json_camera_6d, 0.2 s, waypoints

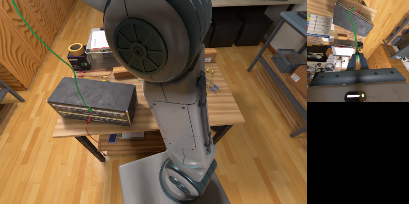R -319 -257 338, -20 15 97, -92 32 -24, 13. Base. Head -17 54. Camera 1609, 0 -59 -81
{"arm": {"position": [-0.319, -0.257, 0.338], "rotation": [0.344, 0.937, -0.069, -0.917, 0.318, -0.241], "gripper": 0.013}, "base": [0.000, 0.000, 0.000], "head": [-0.293, 0.943]}

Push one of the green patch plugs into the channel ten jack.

{"arm": {"position": [-0.320, -0.256, 0.337], "rotation": [0.344, 0.937, -0.070, -0.917, 0.318, -0.241], "gripper": 0.000}, "base": [0.000, 0.000, 0.001], "head": [-0.293, 0.943]}
